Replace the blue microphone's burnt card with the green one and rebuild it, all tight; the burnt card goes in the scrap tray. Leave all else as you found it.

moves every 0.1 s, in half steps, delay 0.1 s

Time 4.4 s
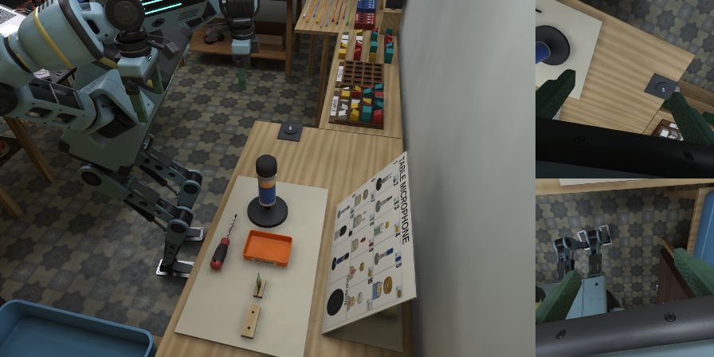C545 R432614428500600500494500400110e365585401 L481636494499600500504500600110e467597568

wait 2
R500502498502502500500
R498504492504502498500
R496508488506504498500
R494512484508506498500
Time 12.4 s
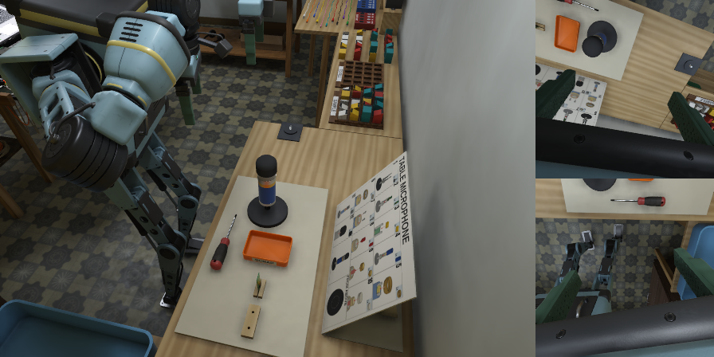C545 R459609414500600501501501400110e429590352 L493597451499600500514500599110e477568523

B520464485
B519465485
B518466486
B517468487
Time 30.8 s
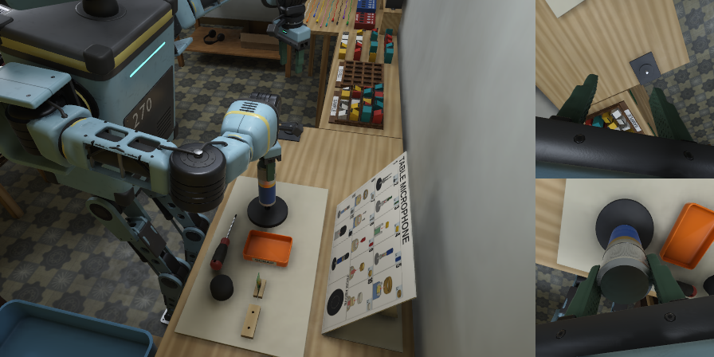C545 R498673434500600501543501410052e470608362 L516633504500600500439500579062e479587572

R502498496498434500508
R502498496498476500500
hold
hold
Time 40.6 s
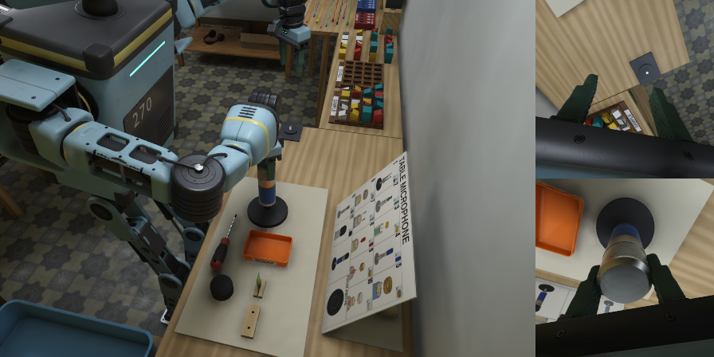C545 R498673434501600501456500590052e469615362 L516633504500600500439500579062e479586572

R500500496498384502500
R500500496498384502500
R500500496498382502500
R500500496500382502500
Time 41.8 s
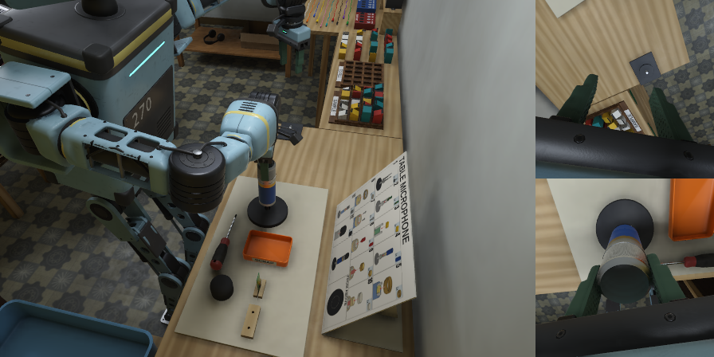C545 R497673434501600502499502400052e470608362 L516633504500600500439500579062e479586572

R502498496498382502500
R502498496498392500510
R502498496498434500508
R502500498498476500500
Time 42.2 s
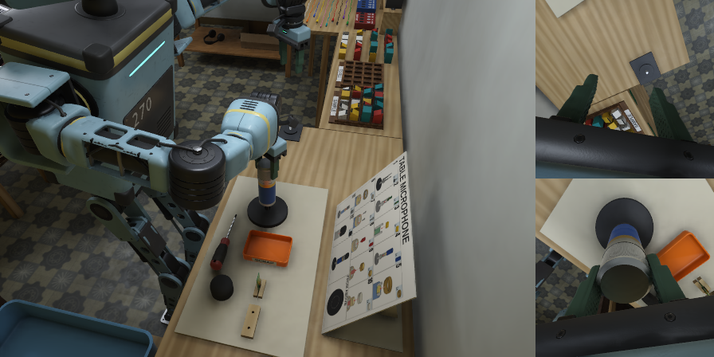C545 R497673434500600501576501435053e470607362 L516633504500600500439500579062e479586572

hold
hold
hold
hold
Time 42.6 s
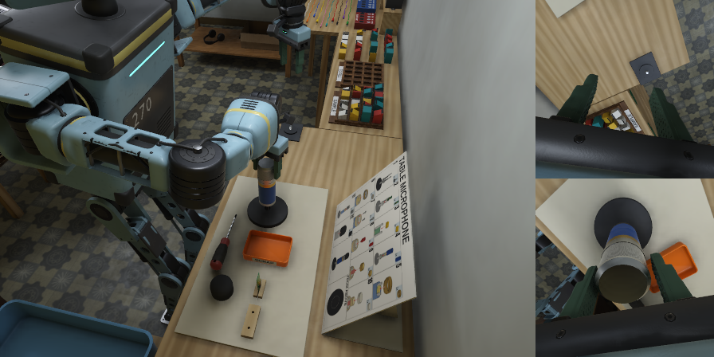C545 R498673434500600500582500443060e470606362 L516633504500600500439500579062e479586572

R500500500500550500500
R500500500500600500500
R500500500500616498500
R500498500500616498500
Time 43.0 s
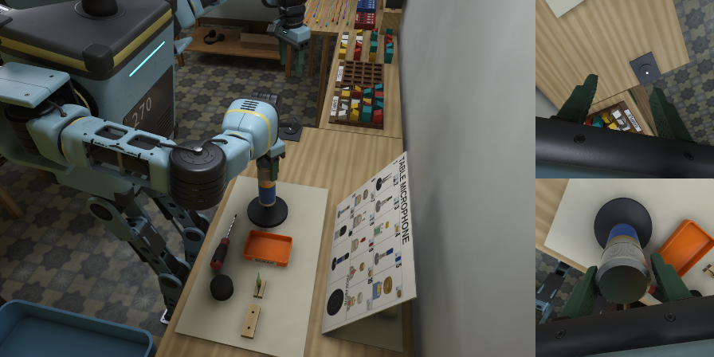C545 R498673434500600500546500411060e470607363 L516633504500600500439500579062e479586572

R500498500500616498500
R500500500500618498500e500502500
R500502500500618498500
R500500500500616500500
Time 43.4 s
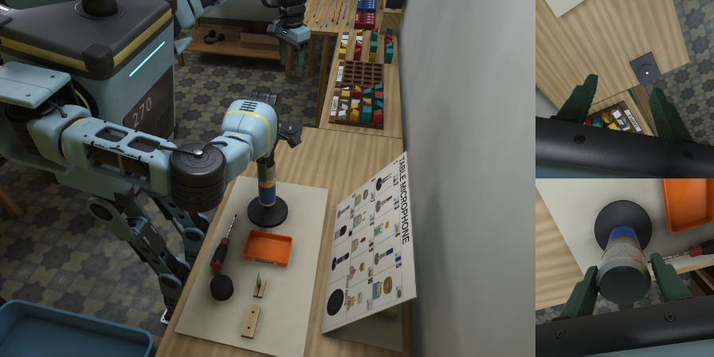C545 R498673433500600500450500413060e470609362 L516633504500600500439500579062e479586572

R500500500502616500500
R500500500500618498500
R500500500500618498500
R500500502500616498500
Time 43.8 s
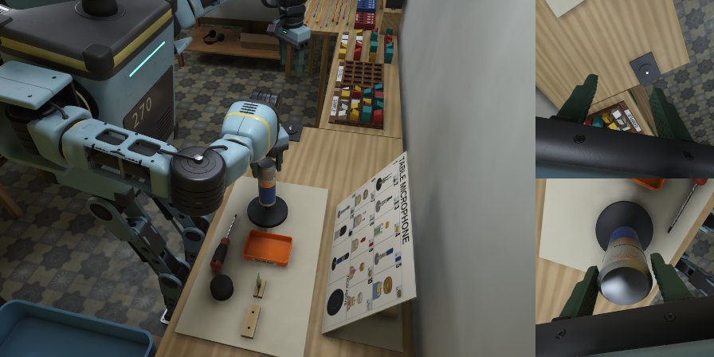C545 R498673433500600500404500473060e469611362 L516633504500600500439500579062e479586572

R500500500500616498500
R500500500500618498500e500506500
R500500500500618498500
R500500500500616498500
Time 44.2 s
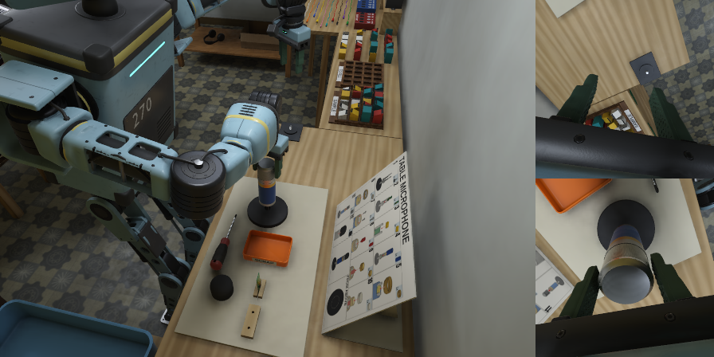C545 R498673433500600500426500567060e469613362 L516633504500600500439500579062e479586572

R500500500500616498500
R498502500500618500500
R500500500500618500500
R500500500500616498500
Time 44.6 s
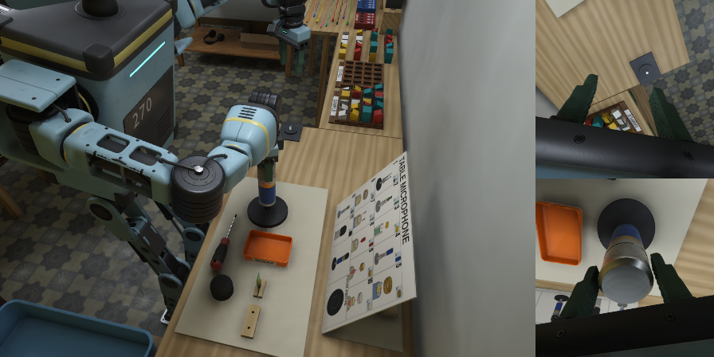C545 R498673434500600501495499600060e469616362 L516633504500600500439500579062e479586572

R500500500500616498500e498510502
R500500500500608498494
R500500500500568500500
R498502500500524500494
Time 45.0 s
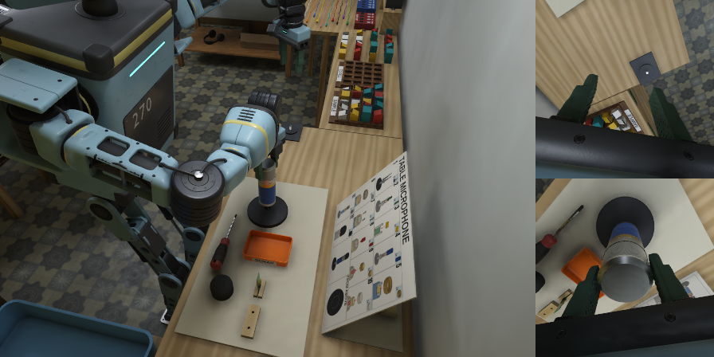C545 R498673434500600501571499571054e468619362 L516633504500600500439500579062e479586572

R500500500
R500500498500500500494
hold
R500500498500490500500
R500500498498450500500
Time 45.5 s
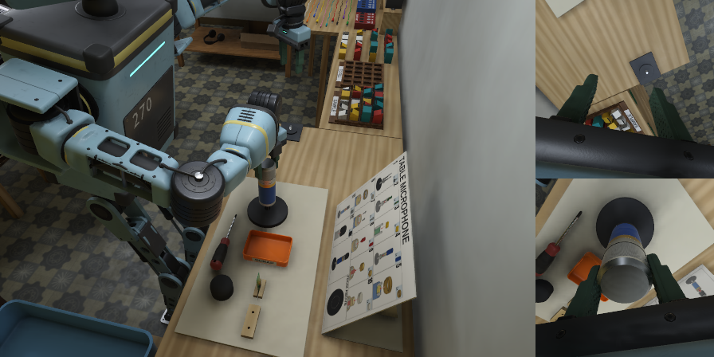C545 R498673434500600501572499570052e468619362 L516633504500600500439500579062e479586572

R500500498498406502500
R500500498500386502500
R500500498500384502500
R500500498498382502500
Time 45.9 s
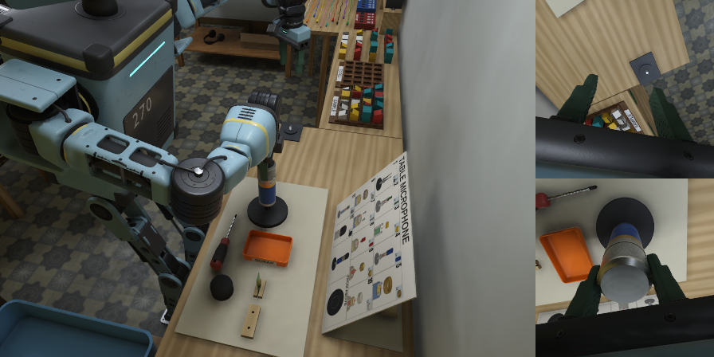C545 R498673434500600501500499600052e468616362 L516633504500600500439500579062e479586572

R500500498498382502500
R500500498498382502500
R500500496498382502500
R500500496498384502500
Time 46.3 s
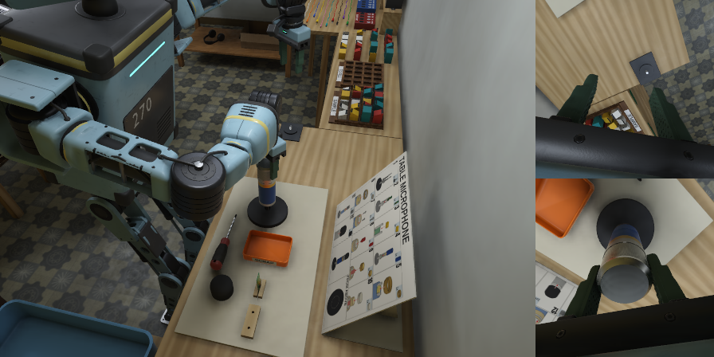C545 R498673434500600501422500562052e469613362 L516633504500600500439500579062e479586572

R500500496500384500500
R500500496500382502500
R500500496500382502500
R500500496500382502500
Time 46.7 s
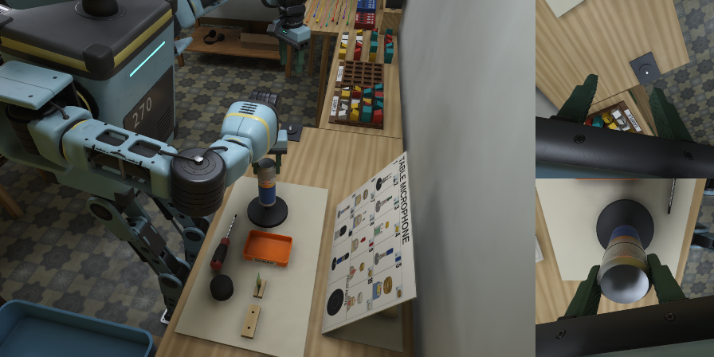C545 R498673434500600500401500489052e469611362 L516633504500600500439500579062e479586572

R502500496498382502500
R502500496498384502500
R502500496498384502500
R502500496498382502500
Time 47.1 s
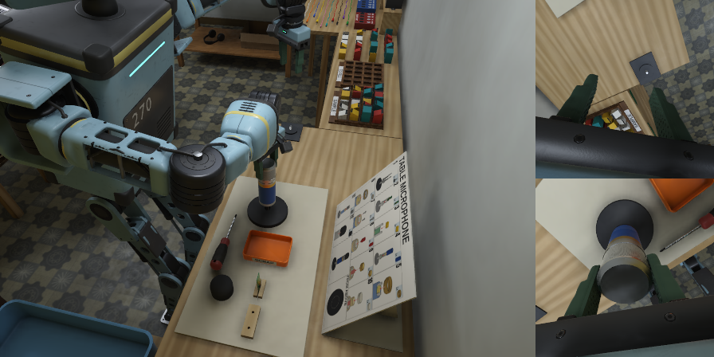C545 R498673434501600501446501416052e470609362 L516633504500600500439500579062e479586572

R502500496498382502500
R502500496498384502500
R502500496498384502500
R502498496498382502500
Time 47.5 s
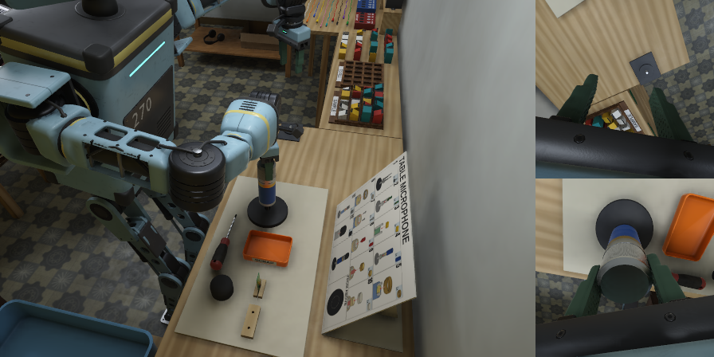C545 R498673434500600501542501409052e470607362 L516633504500600500439500579062e479586572

R502494498498390500500
R502494498498432500500
hold
R500500500
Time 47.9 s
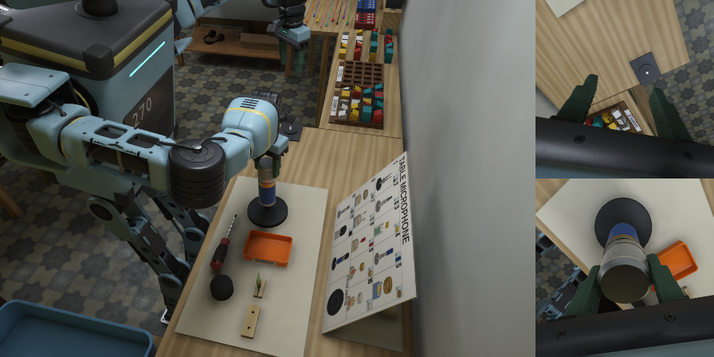C545 R498672433500600501582500442052e470606362 L516633504500600500439500579062e479586572

hold
R500496500
R500474500
R500450498
R504446488500506500500
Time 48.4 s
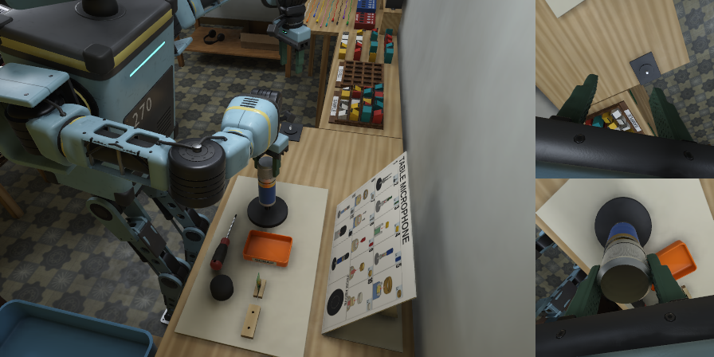C545 R498670433500600501582500442052e470605362 L516633504500600500439500579062e479586572

R510458474500516500500
R520484448500534500500
R528512422500548500500
R532540412500552500500
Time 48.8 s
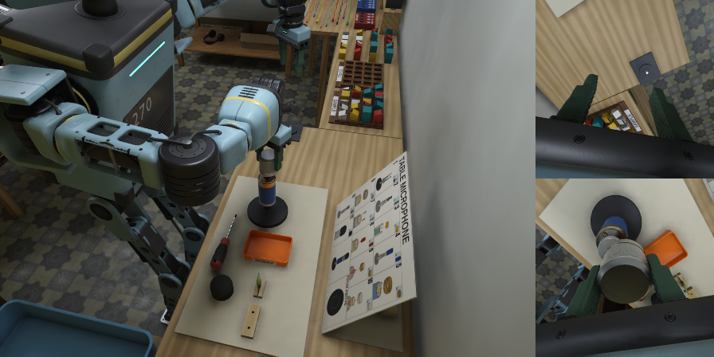C545 R501662425500600501570500428052e467601354 L516633504500600500439500579062e479586572

R530558416498550500500
R528570420498548500500
R528574424500546498500
R528578424500544498500
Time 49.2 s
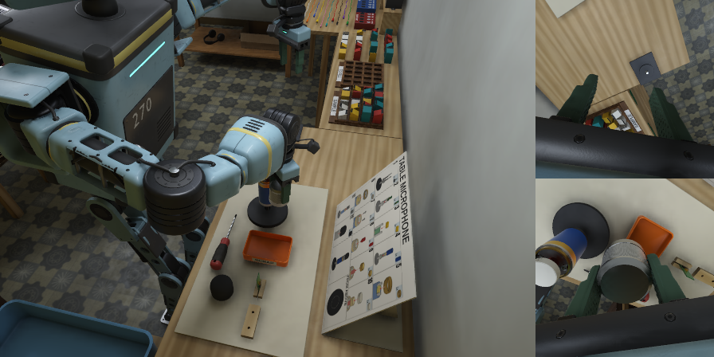C545 R507673409500600500542500409052e463606347 L516633504500600500439500579062e479586572

R526578424498544500500e482532482
R526576426498544500500e486530486
R526576426500544498500e486534490
R524578428500542498500
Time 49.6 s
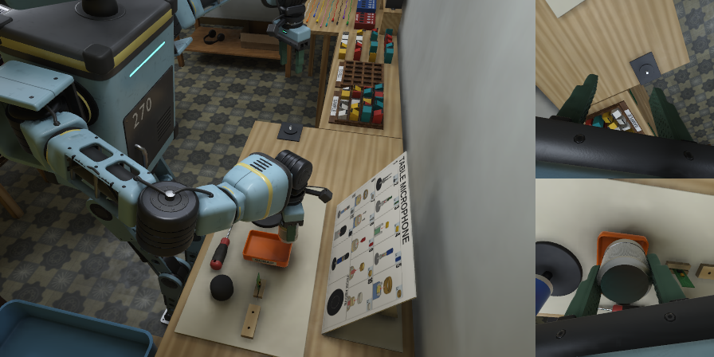C545 R514690392500600500508500400052e459614343 L516633504500600500439500579062e479586572

R524574436498540498500
R514570458498526500500
R508556480500512498500
R500540494
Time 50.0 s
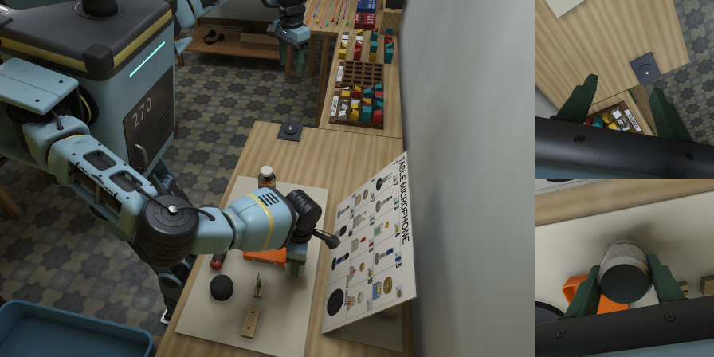C545 R519706379500600500480500402052e457622344 L516633504500600500439500579062e479586572

R492532500
hold
hold
hold
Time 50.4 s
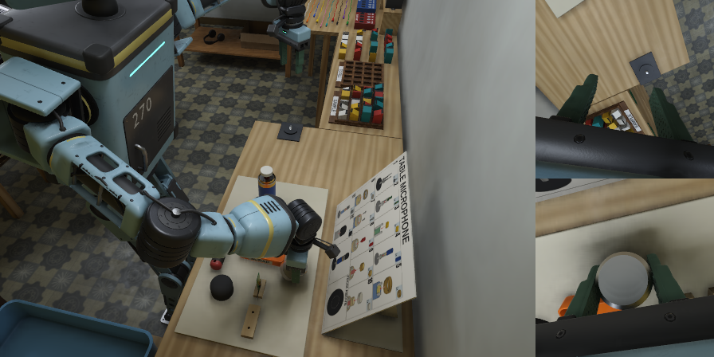C545 R519711378501600500478500402052e457625345 L516633504500600500439500579062e479586572

hold
R500500500500500500500
hold
hold
hold
R500500500500500500500
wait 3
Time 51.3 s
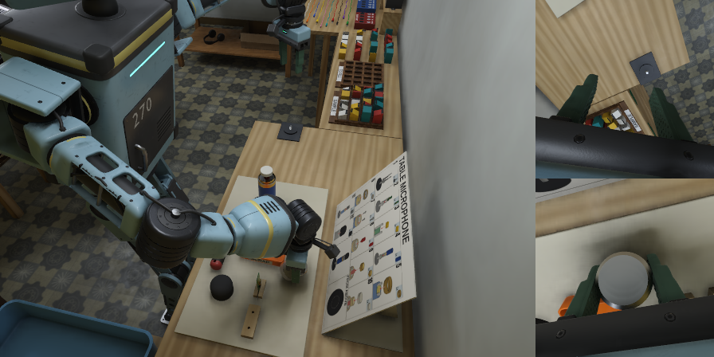C545 R519711378501600500478500402052e457625345 L516633504500600500439500579062e479586572

R500500500500500500514
hold
hold
hold
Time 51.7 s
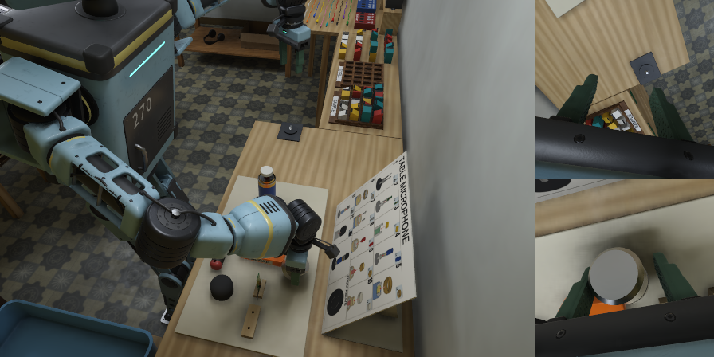C545 R519711378501600500478500402066e457625345 L516633504500600500439500579062e479586572

R500496500
R498478502500498502500
R498456504
R498436510
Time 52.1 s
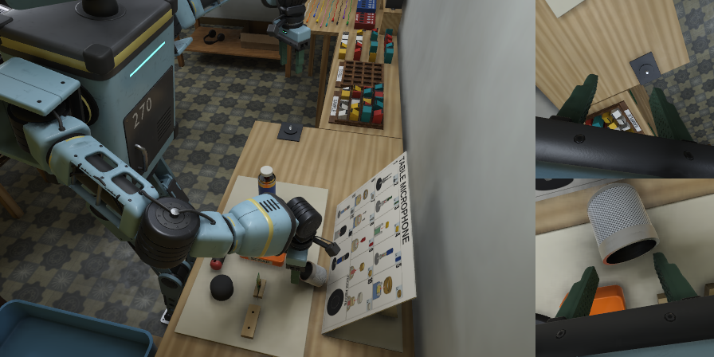C545 R519706378500600500479500402066e457622343 L516633504500600500439500579062e479586572

R492426518
R482428538
R474436558
R470438570
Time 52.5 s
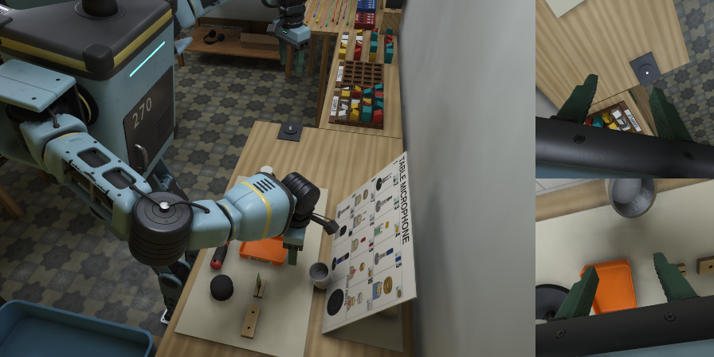C545 R516692384500600500479500402066e456616340 L516633504500600500439500579062e479586572

R468438574500502500494
R466438574
R466438572500500500494
R466440574500500500494
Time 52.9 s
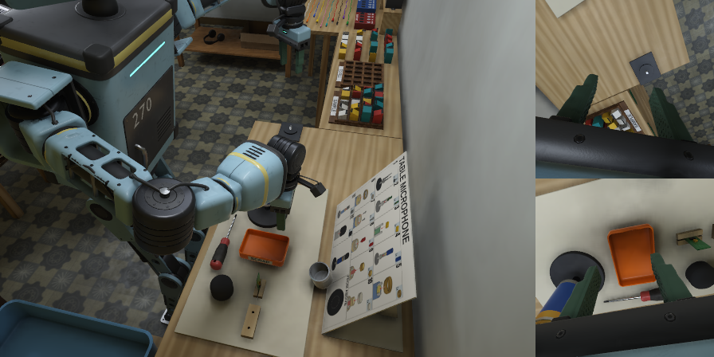C545 R508678400501600500478500402057e459610342 L516633504500600500439500579062e479586572

R466446578
R462460582
R460476588e528486546
R458490590e530492554
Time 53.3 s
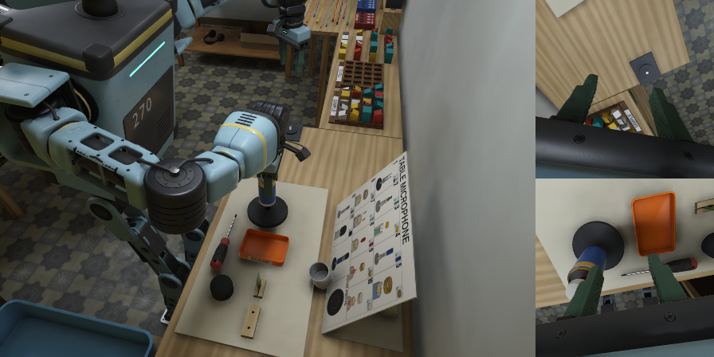C545 R500668417501600499478500402054e464605349 L516633504500600500439500579062e479586572

R462496584
R470500566
R480500544
R490500522
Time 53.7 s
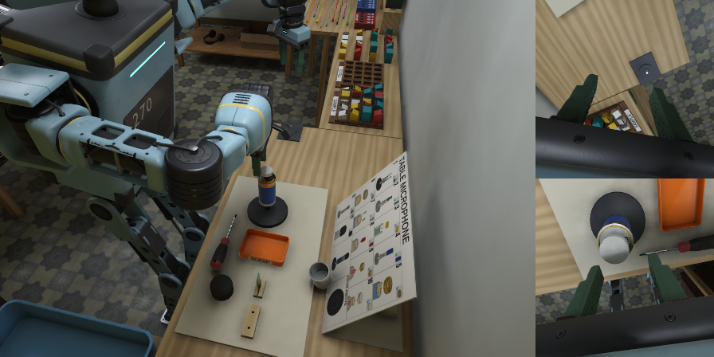C545 R492667435500600499478499402054e470605362 L516633504500600500439500579062e479586572

hold
hold
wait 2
R512506496502500500500
R524514492
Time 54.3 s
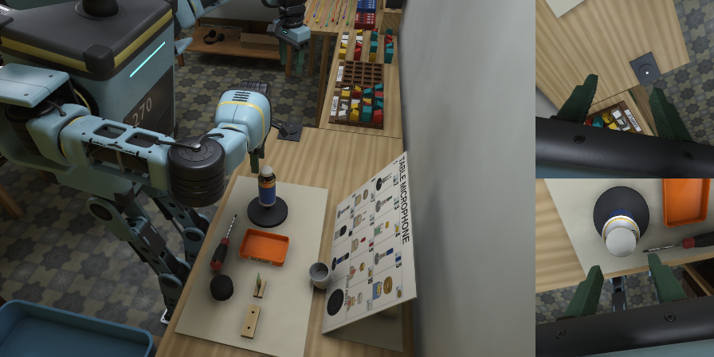C545 R492667435500600499478499402054e470605362 L516633504500600500439500579062e479586572

R524520490
R520520494
R512518498
R506514500
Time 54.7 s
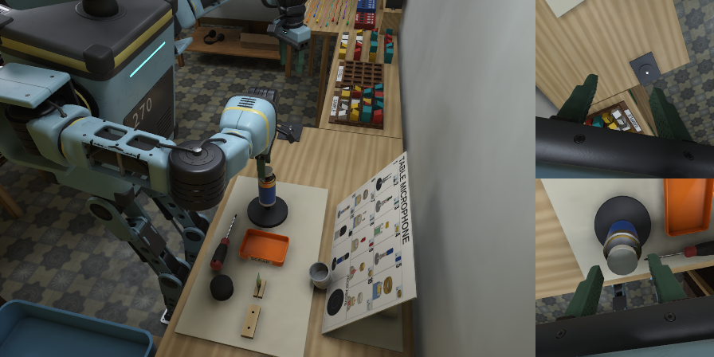C545 R496671434500600500478500402054e470607362 L516633504500600500439500579062e479586572

hold
R500502498
R500500498500500500496
hold
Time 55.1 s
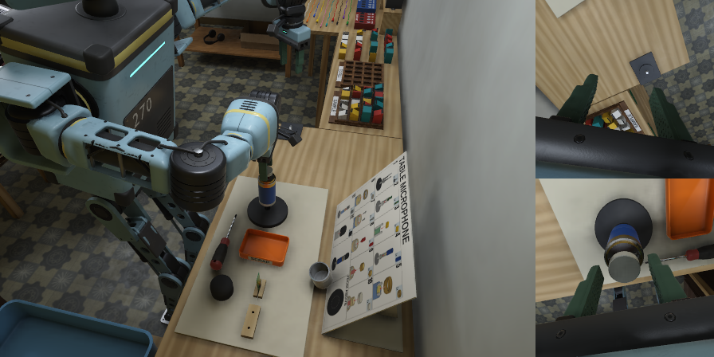C545 R497673434500600500478500402054e470608362 L516633504500600500439500579062e479586572

R500500500500500500496
hold
R500500500500500500496
hold
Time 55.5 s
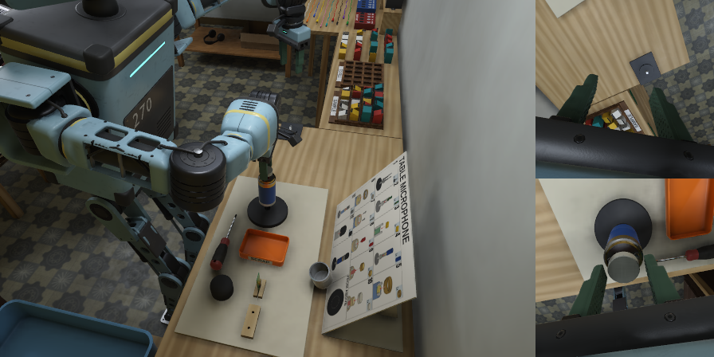C545 R497673434500600500478500402046e470608362 L516633504500600500439500579062e479586572

R500500500500500500496
hold
R500500500500500500496
hold
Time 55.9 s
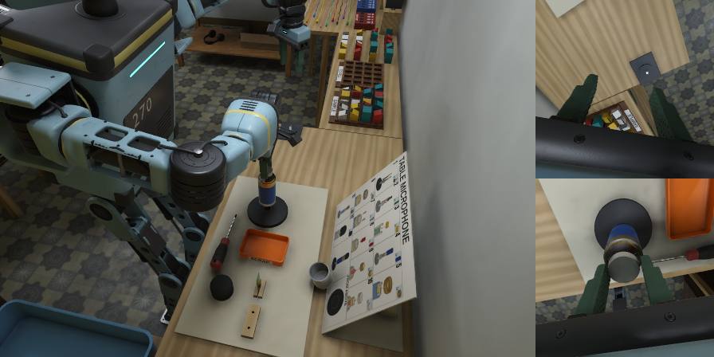C545 R497673434500600500478500402038e470608362 L516633504500600500439500579062e479586572

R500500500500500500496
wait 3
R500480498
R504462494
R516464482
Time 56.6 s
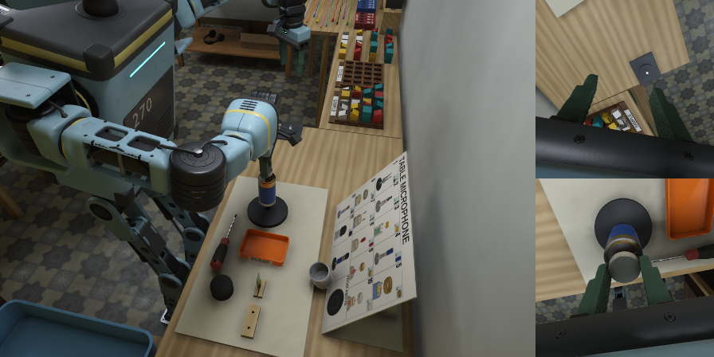C545 R497670433500600500478500402035e470606362 L516633504500600500439500579062e479586572

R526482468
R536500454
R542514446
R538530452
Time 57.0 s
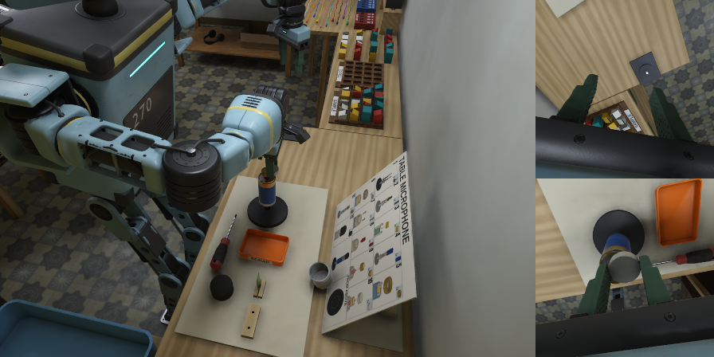C545 R503666427500600501478501402035e469604358 L516633504500600500439500579062e479586572

R532546458498500500500
R530564460
R534578458
R534584456
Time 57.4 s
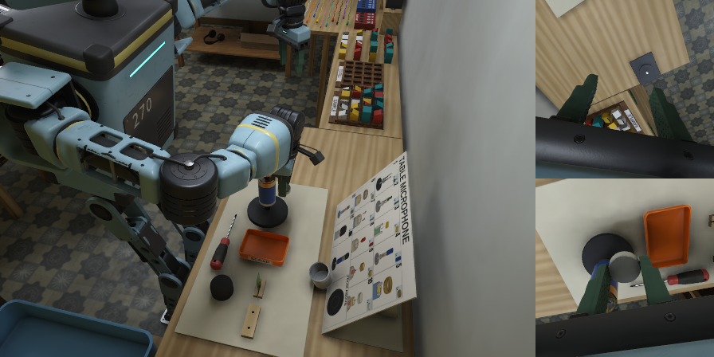C545 R511676417500600500478500402035e467609355 L516633504500600500439500579062e479586572

R534584456
R534584456
R534584456
R532582458500498500500
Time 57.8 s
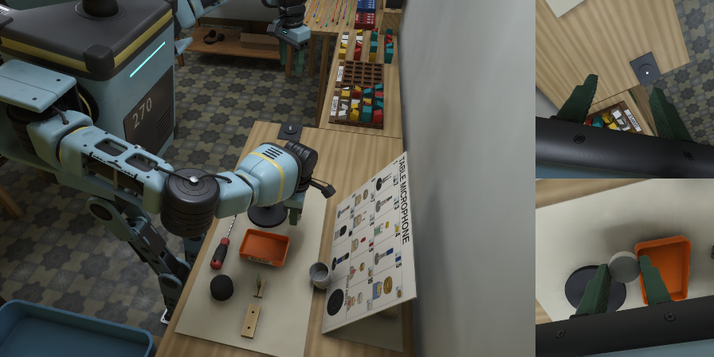C545 R519697406499600500478500402035e465621357 L516633504500600500439500579062e479586572

R528578464
R520564476
R510548488498500498500
R504530496
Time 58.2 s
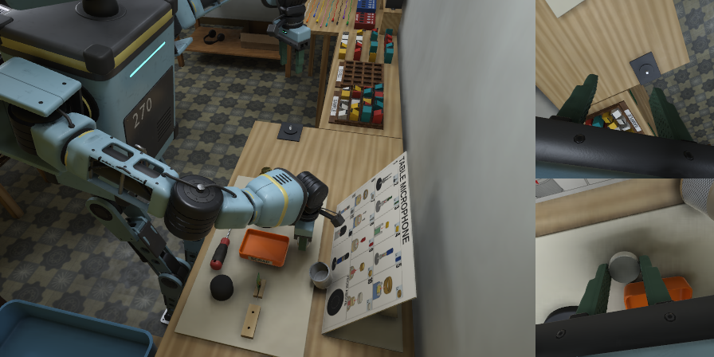C545 R525712400499600500479500402035e465628362 L516633504500600500439500579062e479586572

R502516500
R500506500
hold
hold
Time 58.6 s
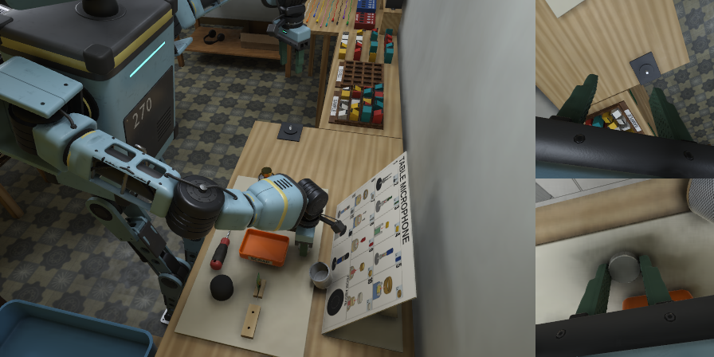C545 R525716399500600499479499402035e465630364 L516633504500600500439500579062e479586572

R500500500500500500514
hold
hold
hold
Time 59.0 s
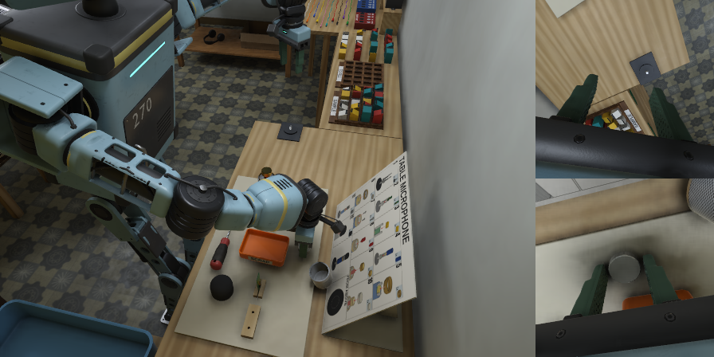C545 R525716399500600499479499402049e465630364 L516633504500600500439500579062e479586572

R500496502
R500476502
R496452504
R486432516
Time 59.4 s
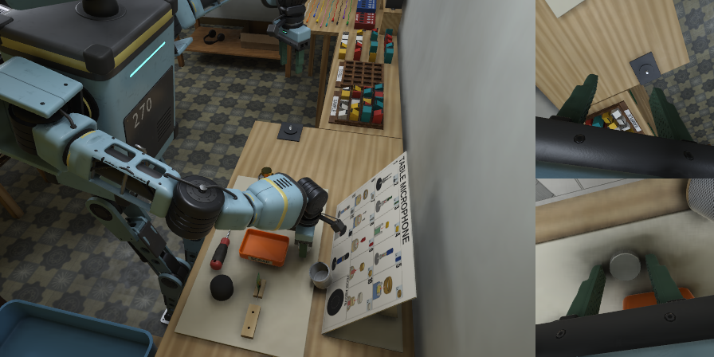C545 R525714400500600499479499402049e465629363 L516633504500600500439500579062e479587572

R474420530
R466414538
R462414542
R462416544
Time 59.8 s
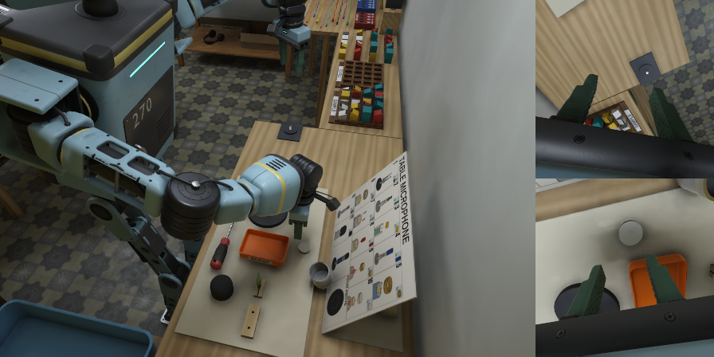C545 R520697405500600499479499402049e465620356 L516633504500600500439500579062e479586572

R462416542502502502500
R462416544e506452496
R460420546
R454434552
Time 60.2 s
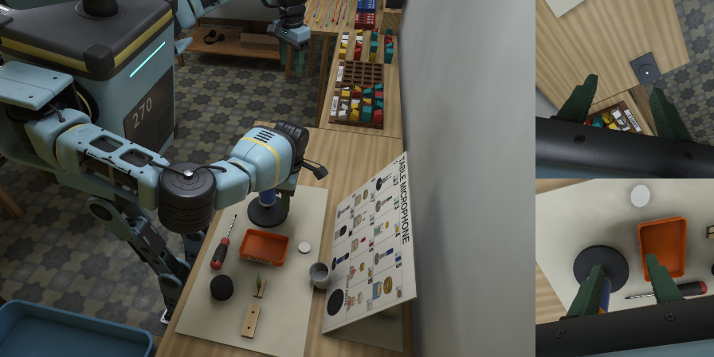C545 R510676416500600500478500402049e466608354 L516633504500600500439500579062e479586572

R448454558500500500500
R442476566
R440490568
R450498556
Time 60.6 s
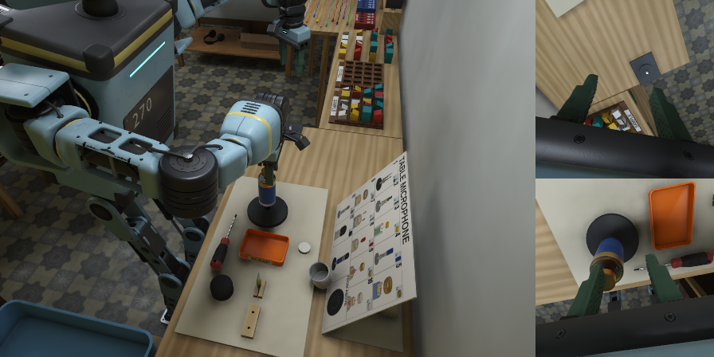C545 R498668429500600500478500402049e469605359 L516633504500600500439500579062e479586572

R464500538
R482500518
R494500506
hold
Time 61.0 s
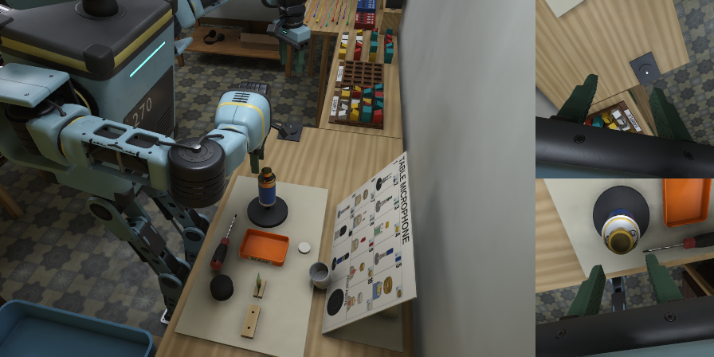C545 R491668436500600499478499402049e470605362 L516633504500600500439500579062e479586572

hold
R514506496
R528514492502500500500
R528520490
